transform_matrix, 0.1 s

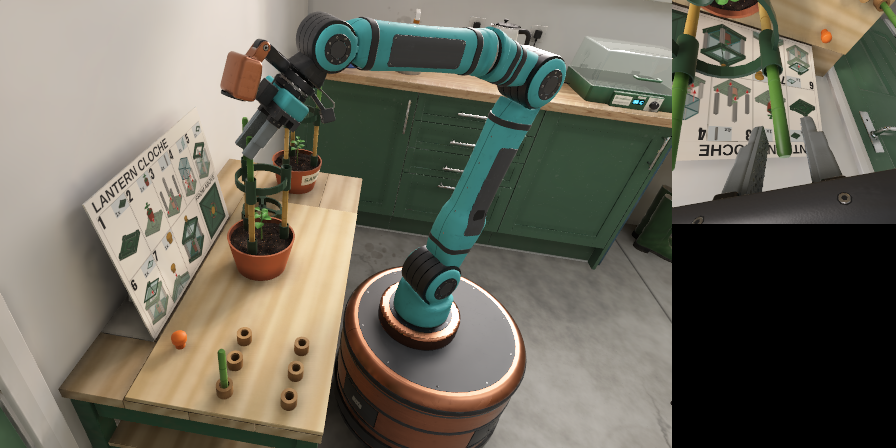R 512 329 332, 51 38 -77, -59 81 0, 32. Camera 282 994 675, 7 -81 -58, -98 -15 10
matrix: -0.622 -0.592 0.512 0.512 -0.458 0.806 0.376 0.329 -0.635 -0.001 -0.772 0.332; gripper: 0.032

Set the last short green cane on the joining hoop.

matrix: -0.622 -0.592 0.513 0.502 -0.458 0.806 0.376 0.322 -0.636 -0.001 -0.772 0.347
